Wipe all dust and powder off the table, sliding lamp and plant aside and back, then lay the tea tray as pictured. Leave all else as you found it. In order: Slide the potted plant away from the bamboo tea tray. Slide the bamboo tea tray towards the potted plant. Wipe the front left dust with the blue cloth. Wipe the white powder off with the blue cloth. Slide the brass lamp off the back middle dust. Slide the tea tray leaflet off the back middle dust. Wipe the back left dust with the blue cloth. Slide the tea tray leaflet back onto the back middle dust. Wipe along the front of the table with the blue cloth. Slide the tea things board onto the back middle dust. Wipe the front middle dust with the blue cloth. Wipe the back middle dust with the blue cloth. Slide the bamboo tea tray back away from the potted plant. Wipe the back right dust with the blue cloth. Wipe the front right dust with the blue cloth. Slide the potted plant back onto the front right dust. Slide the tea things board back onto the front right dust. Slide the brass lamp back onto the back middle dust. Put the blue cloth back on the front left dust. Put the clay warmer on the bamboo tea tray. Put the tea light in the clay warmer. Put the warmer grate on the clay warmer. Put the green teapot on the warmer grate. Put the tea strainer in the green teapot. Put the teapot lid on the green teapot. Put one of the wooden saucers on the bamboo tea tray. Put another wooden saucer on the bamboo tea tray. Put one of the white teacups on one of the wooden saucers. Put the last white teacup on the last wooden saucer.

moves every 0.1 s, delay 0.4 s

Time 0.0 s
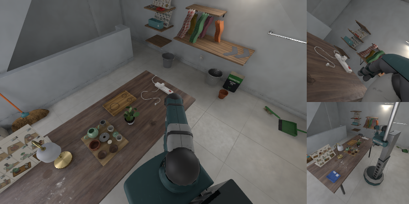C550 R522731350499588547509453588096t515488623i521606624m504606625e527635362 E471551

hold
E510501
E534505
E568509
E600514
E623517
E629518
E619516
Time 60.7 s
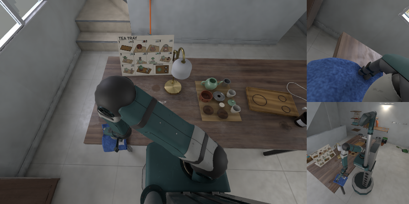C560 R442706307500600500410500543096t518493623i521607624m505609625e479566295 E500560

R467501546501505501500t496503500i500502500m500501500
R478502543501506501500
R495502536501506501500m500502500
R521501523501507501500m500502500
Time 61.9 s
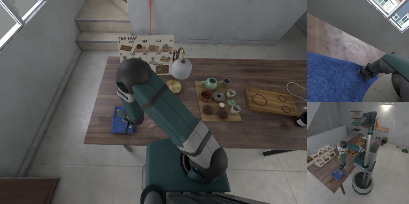C560 R456705336492599506426490567096t515494623i521605625m504606625e490568313 E500560

R558503504499514499500
R547504507495512496500
R537505512491511494500t499499500
R535504524492512495500m500500501
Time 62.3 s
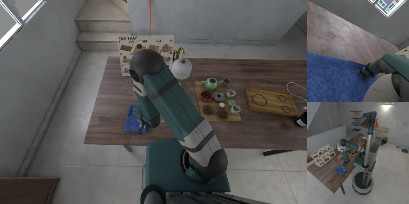C560 R480705337493599508439490579096t515494623i521605625m504607625e499568323 E500560

R538502533496514497500
R536502533498514499500i499501500
R530503526498511499500
R515503507498504499500m499498501
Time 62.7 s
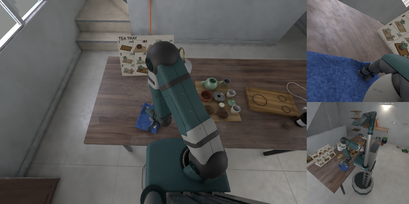C560 R496706340499600501452499588096t515493622i521605624m504607625e508567327 E500560

R498503489499497499500i499501500
R477503478499490499500m499497501
R459503476498485499500t501499500m500496501
R447503485498484499500
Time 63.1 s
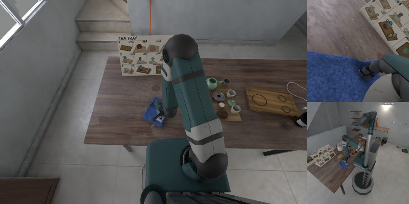C560 R510706352500600498469502595096t515493623i522606624m505607625e521564331 E500560

R442503496498485500500t502499500i501500500m501497501
R439503502498486500500t502500500
R437503502498487500500m502498501
R436503501498488500500i502503499
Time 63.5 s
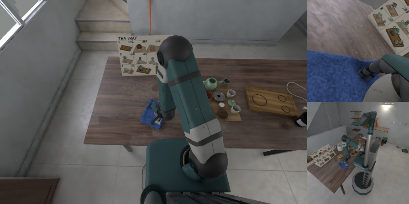C560 R499706345502600498455502589096t514493623i520605624m502607625e510565327 E500560

R437504501498488500500m503500500
R438504501499489499500
R437503501499490499500i502503499m502501500
R437503500498491500500i501503499
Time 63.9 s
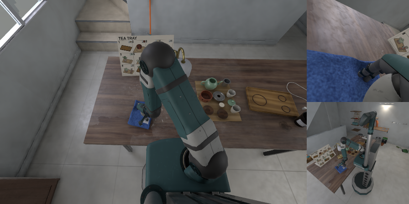C560 R475706347502600499439502579096t516492622i520604625m503605626e499565320 E500560

R438503500498492499500i501503499m501501501
R439503500499492499500i501503499m501501501
R439504500499493500500m501501501
R439504500499493500500i500502499m501501500
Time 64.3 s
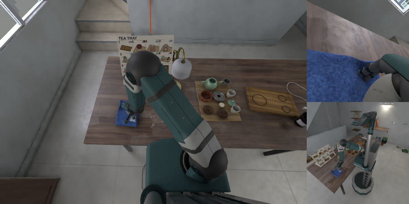C560 R451706349502600499428502569096t516492622i522605624m504605625e490569315 E500560

R441503497499493499500
R450503483499492499500i500501500m501501500
R462504469499492499500
R478504464499493499500
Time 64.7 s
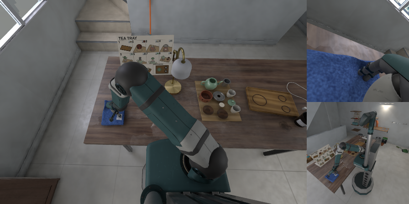C560 R426706351502600499421502561096t516492622i522607624m504606625e481576311 E500560

R490503467499495499500
R497504478499497499500i500499500
Ri500498501m501499501
hold
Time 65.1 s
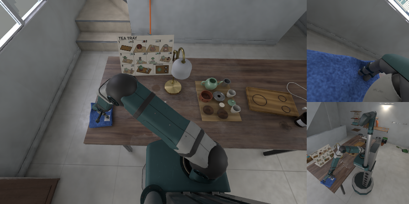C560 R409706346502600499416502554096t516492622i522607624m504607625e477580307 E500560

Ri500497501m501498501
hold
Ri500497501m501497501
hold
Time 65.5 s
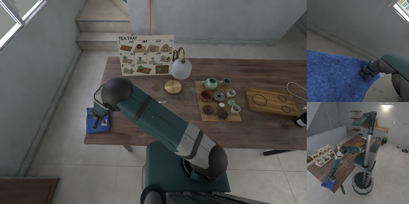C560 R407706338502600499413502550096t516493623i521608623m504608625e475579303 E500560

Rm501497501
Ri500497501
Rm501497501
hold
Ri500497501m501497501
hold
Rm501496501
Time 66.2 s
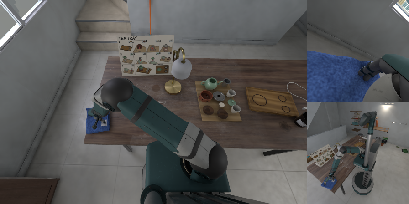C560 R406706338502600499413502550096t516492622i521606624m504607625e475579303 E500560

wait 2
R515504496499501498500i500497500
R532504495499502498500i500496501
R547503495499504498500m500496500
R555504495499505499500i499495501
R558504495499506499500i499494502
R559503496499506498500i499494502
R560503496498507498500i499494502m499498501
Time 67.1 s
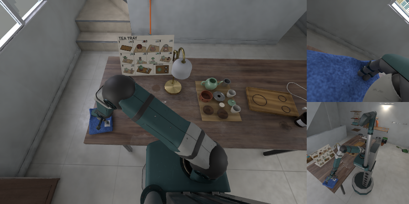C560 R417706337502600499415502552096t516493623i521604624m505606625e478575304 E500560

R560504496498507498500i499494501
R560503496499508498500i500494501
R561503496499508498500m499499501
R561504496499509498500i500495501
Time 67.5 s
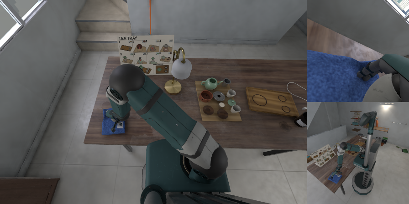C560 R441706334501600499420501559095t516493623i521601626m505605625e484568307 E500560

R560504496498510498500m498500501
R559503496498511498500i500495501
R554504501498512498500i500494501m498500500
R537504516499511498500
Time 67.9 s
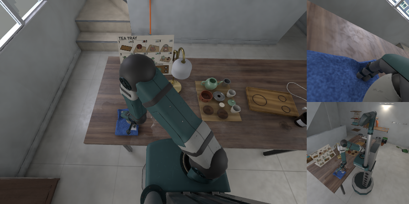C560 R464706333501600499427501568094t517493623i521599626m505605626e491565312 E500560

R519504532499510499500i500494501
R507505542500508500500
R504505545502507501500i500496501m498503500
R513503548505509503500i500496501m498505500
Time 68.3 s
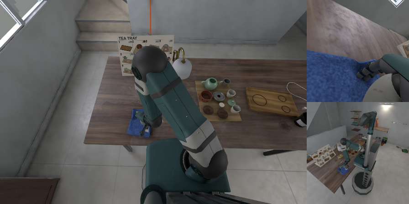C560 R483706334501600499439502579093t517492622i521597626m505604625e499565320 E500560

R524500549507512504500m498506500
R532500549506513503500
R537501545504513501500i499499500m499503499
R546501531502513500500
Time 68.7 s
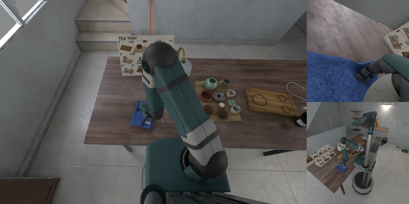C560 R486706351498600503449496586092t517491622i521594627m504603626e506566326 E500560

R552502516501513500500i499501500m501501500
R546503507499511499500t497501500i500501500m501499500
R532504506496508498500i500501500m501498500
R503504508493501497500i500501500m501498500
